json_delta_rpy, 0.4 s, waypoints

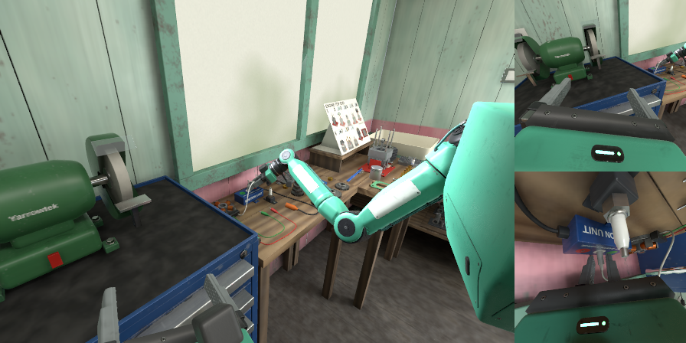R 760 -340 61, 70 36 -61, -47 89 -1, 21. L 511 347 283, 86 -51 -7, -50 -79 -34, 110. Base. Camera 320 482 539, 41 -82 -40, -89 -45 1

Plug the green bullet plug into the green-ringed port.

{"right": {"position": {"x": -44.3, "y": -3.4, "z": 31.0}, "rotation": {"roll": -16.5, "pitch": -0.2, "yaw": 14.4}}, "left": {"position": {"x": 0.8, "y": -0.1, "z": -0.9}}, "base": {"forward": 0.0, "left": 0.1, "turn_left": 0.0}}
